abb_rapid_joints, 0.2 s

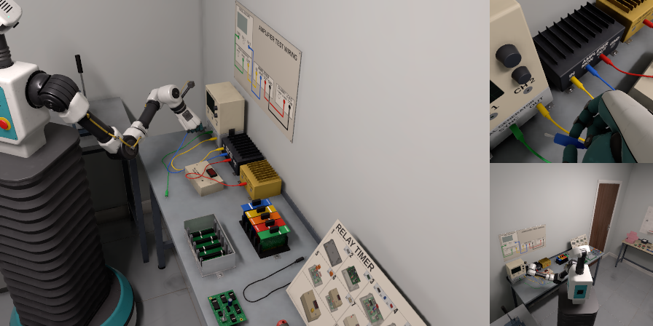R joints 22 19 88 -5 -93 119, 529 -433 115, 56 14 -81, -32 -87 -38, 1, tips 17 35 106, 18 58 108, 7 44 66, -10 42 59, -22 41 53. Torso joints 451. Base. Camera -1124 -1164 1207, 78 23 -58, 31 -95 3
MoveAbsJ [22.2,19.1,87.9,-5.3,-93.3,119.2], vmax, fine, tool0;
g_MoveTo 1.1;
Set_thumb [17.4,35.3,105.7];
Set_index [18.3,58.3,107.6];
Set_middle [6.6,44.4,65.9];
Set_ring [-10.2,41.9,58.6];
Set_little [-21.5,40.7,53.0];
Set_torso [451.5];
Set_base [0.0,0.0,0.0];

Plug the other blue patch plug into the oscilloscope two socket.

MoveAbsJ [27.7,15.8,78.8,-13.4,-95.0,129.1], vmax, fine, tool0;
g_MoveTo 0.0;
Set_thumb [17.8,38.0,104.6];
Set_index [18.5,55.6,106.4];
Set_middle [6.6,44.4,66.1];
Set_ring [-10.5,42.2,58.6];
Set_little [-21.1,40.7,52.9];
